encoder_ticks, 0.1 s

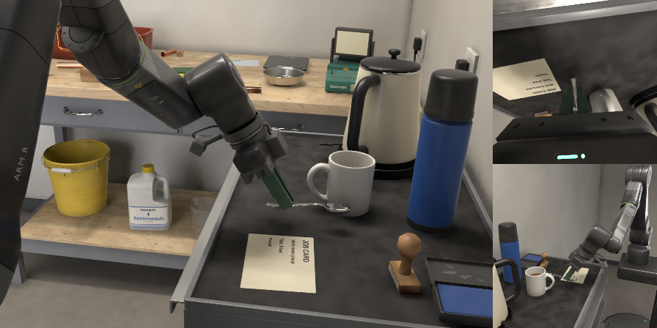R joints -78 44 79 -37 52 102, 335 553 1009, 50 6 -86, 0 100 8, 7. Torso joints 484. Camera 391 -273 1429, -13 91 -40, 99 16 2
1157,2548,2950,1625,2643,3205,7,484

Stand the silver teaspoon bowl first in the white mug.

1164,2519,2948,1637,2625,3273,0,484
